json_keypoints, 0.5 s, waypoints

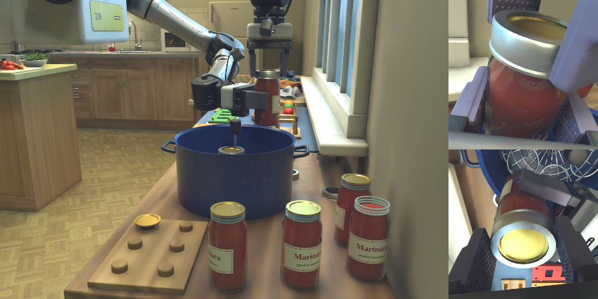R 512 -120 292, 0 1 -100, -99 -16 0, 59. L 515 -122 228, 92 -39 0, -39 -92 1, 58. Base. Camera 535 -1065 378, -13 95 -28, 99 13 0
{"right": {"points": [512.2, -120.8, 412.0, 550.9, -114.0, 292.0, 473.2, -126.4, 292.0]}, "left": {"points": [405.1, -74.5, 228.1, 500.1, -157.5, 228.0, 530.7, -86.0, 227.6]}, "base": [0.0, 0.0, 0.000]}

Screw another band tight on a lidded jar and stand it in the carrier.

{"right": {"points": [512.6, -120.6, 413.5, 546.7, -120.6, 293.6, 479.4, -120.0, 293.4]}, "left": {"points": [404.1, -78.1, 228.7, 503.1, -154.0, 228.6, 528.3, -90.2, 228.2]}, "base": [0.0, 0.1, 0.000]}
